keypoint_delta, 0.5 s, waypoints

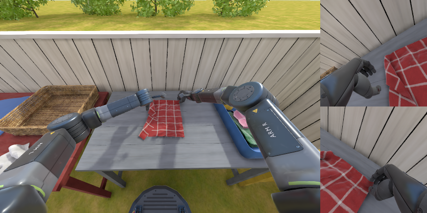R 154 567 618, -24 96 17, -16 -21 96, 13, tips 15 36 123, 22 64 126, 3 64 126, -13 66 123, -29 69 110. L -93 514 509, -3 99 10, 25 11 -96, 40, tips 15 -19 124, 21 -74 125, 4 -74 126, -13 -75 121, -28 -77 109. Base. Head 0 43. Camera 1383, 0 71 70, 100 0 0

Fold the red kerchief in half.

R499490511504505472494493528t501482501i499512499m501511500r500510498l502509499 L500500500499500504501501495t500501500i500500500m500500500r500500500l500500500 B500500500
